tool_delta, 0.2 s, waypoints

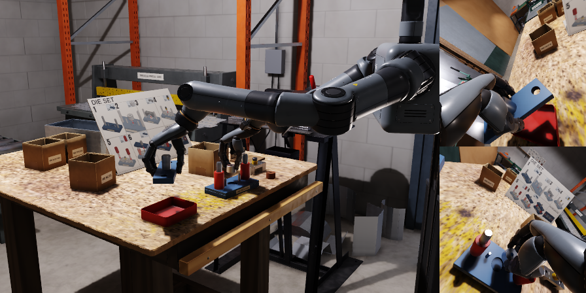R 34 414 1416, -4 100 -1, -75 -2 66, 23, tips 17 25 123, 25 64 125, 6 65 125, -14 43 56. L -148 361 1193, 0 100 0, 100 0 -2, 48, tips 16 -13 124, 26 -78 125, 6 -78 125, -15 -78 121. Base. Camera 499, 0 24 97, 100 0 0

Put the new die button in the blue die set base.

R502490519504498500485t502521494i499489497m500489496r500500500 L501502494500500500485t503466491i499519496m500511496r499505500 B500500500
